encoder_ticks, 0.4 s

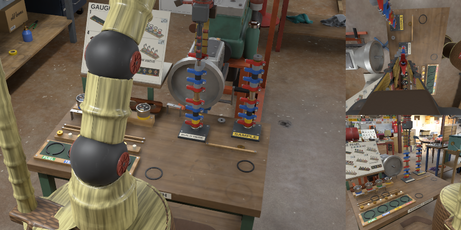R joints 0 23 17 72 0 68 81, 701 0 1137, 0 0 -100, -99 -15 0, 25. Torso joints 251. Camera -550 -412 1806, 75 31 -59, 39 -92 2
2048,2312,2237,2866,2047,2818,2972,25,251

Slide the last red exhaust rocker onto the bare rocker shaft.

2048,2317,2251,2876,2047,2788,2972,15,251
